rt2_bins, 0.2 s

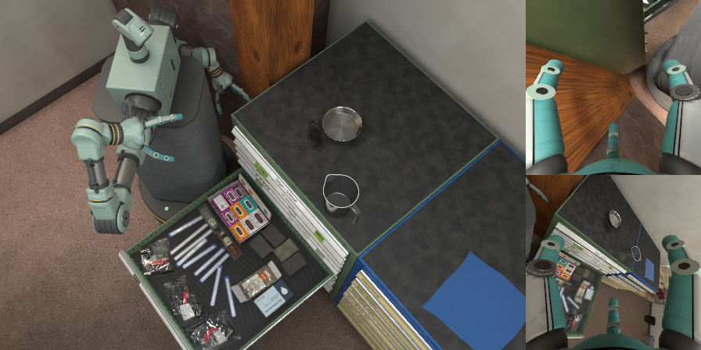R 203 -325 1390, 74 41 -53, 63 -68 37, 142, tips 0 -82 147, 71 41 147, -71 41 147. L 276 163 784, 45 -34 -82, -69 -72 -9, 142, tips 0 82 147, 71 -41 147, -71 -41 147. Camera 622 -989 2710, -8 38 -92, 99 12 -4

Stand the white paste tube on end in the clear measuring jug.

0 140 126 121 141 139 121 28 128 137 128 121 123 128 135 123 128 128 128 128 128 128 128 0 128 128 128 128 128 128 128 128 128
